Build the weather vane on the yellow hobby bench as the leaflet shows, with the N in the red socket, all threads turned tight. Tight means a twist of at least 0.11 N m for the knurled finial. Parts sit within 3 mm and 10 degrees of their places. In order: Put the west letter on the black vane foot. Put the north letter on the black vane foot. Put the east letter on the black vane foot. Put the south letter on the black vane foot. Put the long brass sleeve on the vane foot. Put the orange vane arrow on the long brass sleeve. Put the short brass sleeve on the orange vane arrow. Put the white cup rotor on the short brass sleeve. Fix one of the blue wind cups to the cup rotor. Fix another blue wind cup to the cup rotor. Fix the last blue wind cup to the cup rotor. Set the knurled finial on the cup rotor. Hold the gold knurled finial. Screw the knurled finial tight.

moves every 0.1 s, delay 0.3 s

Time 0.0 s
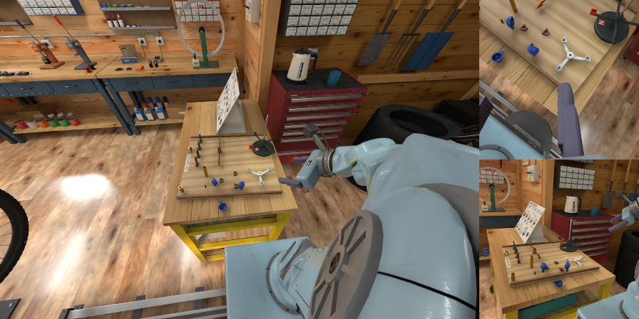C548 R542590332451564560562478575072e521520246

hold
R500493502
R501481505500500500469
R502468511
R502459517
R501455522499498500500
R499454525499497500500
R496456527498496499500
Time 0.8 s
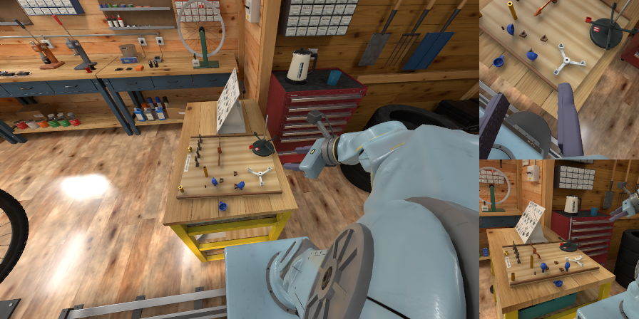C548 R543580336451564560562478575046e520520244

R492456528498495499500
R489459529498495499500
R486461531497494499500
R481464532497494499500
R477468534497494499500
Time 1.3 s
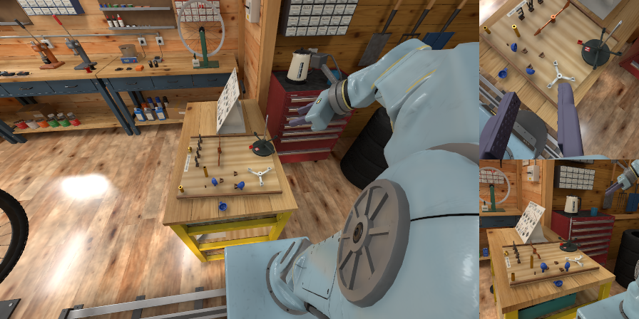C548 R541556350448567554557480580041e526518250

R472474534498494498500
R468479535498494498500
R464488534498494499500
R460496533498494499500
R458504530497494498500
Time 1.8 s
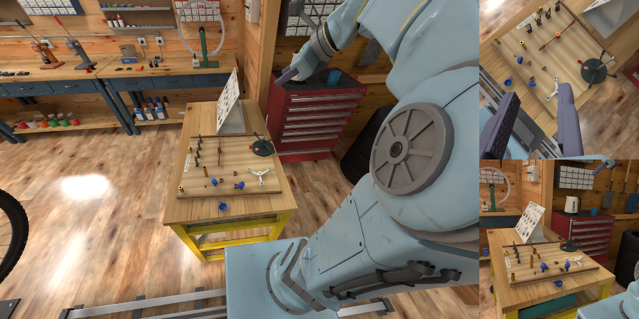C548 R528539367445571543546483587041e537515264

R458511528497493498500
R459518526498493499500
R459524523498494499500
R460528520498494498500
R462532518498494498500
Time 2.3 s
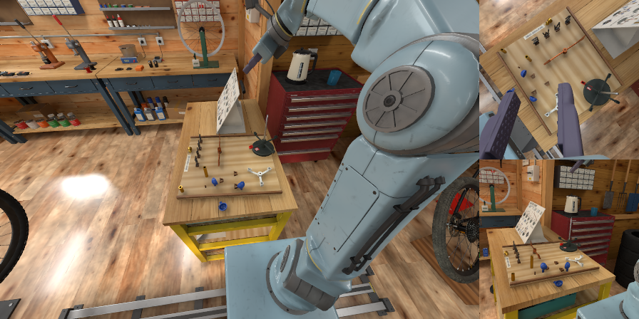C548 R506540384442575532535487593041e547518286

R465535517498494498500
R467537515497494498500e495515534
R468540514497494497500e494516534
R470542513498494497500e491517532
R471542511498493498500
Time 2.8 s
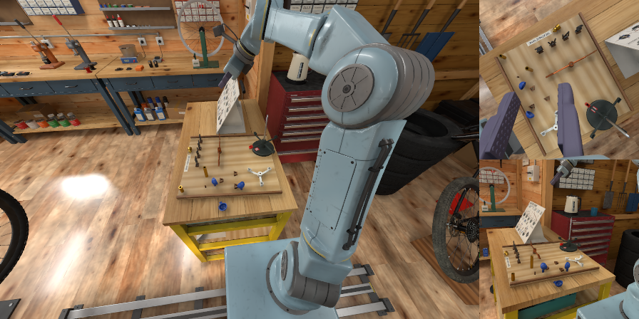C548 R486556395442578522524490597041e546524306

R473543510498494498500
R475545511498494498500
R476546509498494497500
R478547509498494497500
R480547508498494497500
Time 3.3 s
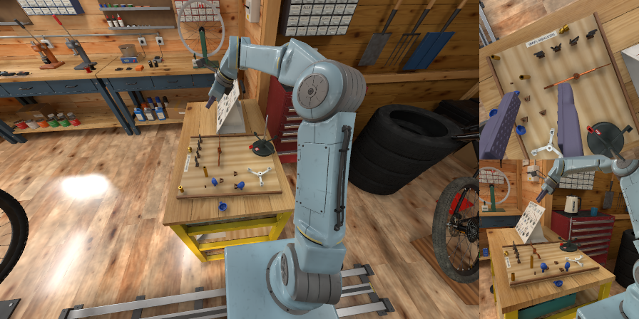C548 R470579401444582512513494599041e541533323

R482548507498494498500
R482549507498494498500
R483549506498495498500e488529524
R485549505499496498500e489528522
R487550505499496498500e489528520
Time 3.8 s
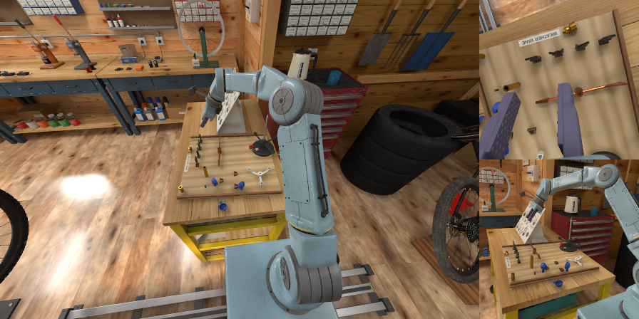C548 R458606406447585502501498600041e533546337

R488548504
R490541503
R493529502
R496516500
R498507500
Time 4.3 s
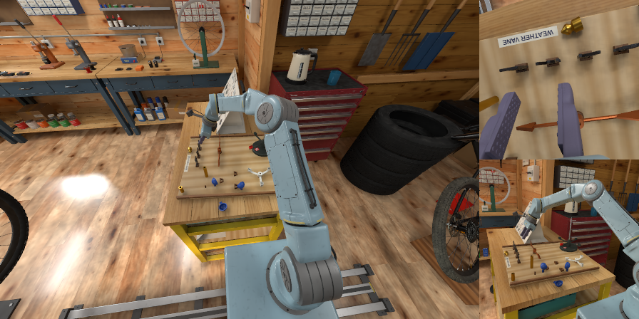C548 R451633408450586497494500600041e526562349

hold
hold
R501502500
R500511499
R499521498
R496528498
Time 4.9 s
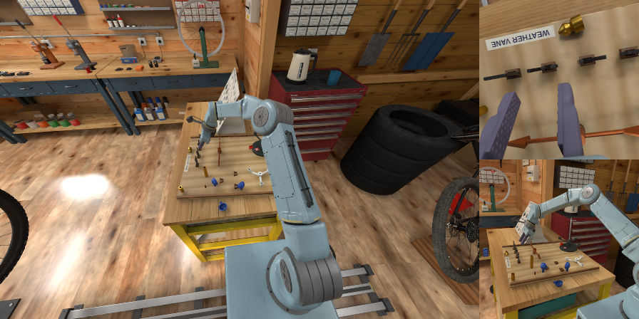C548 R449639409450586497494500600041e524566351

R492530497
R488529498
R487525498
R489519498
R493513498
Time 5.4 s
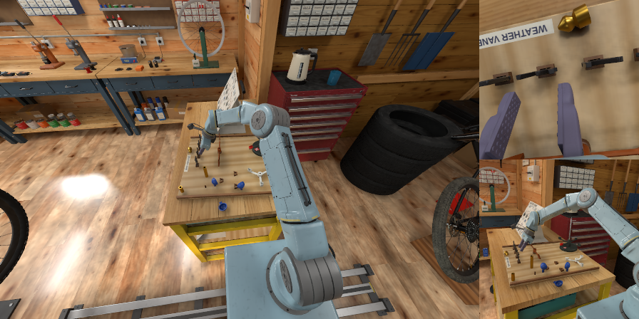C548 R447650408450586497494500600041e522571354

R497506499
R499502499
hold
R500500500500500500460
hold
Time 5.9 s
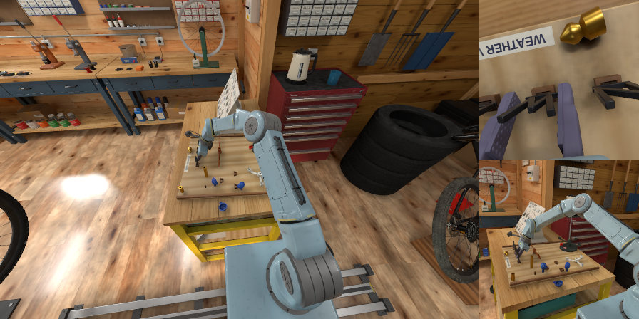C548 R443659407450586497494500600041e518577356

hold
hold
hold
hold
hold
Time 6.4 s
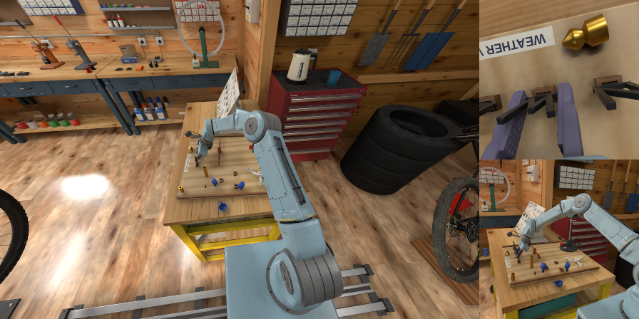C548 R443660407450586497494500600031e518577356

hold
R503488499e506493498
R509477498500498500500e511486496
R525475496500491499500e522485497
R536480494500482499500
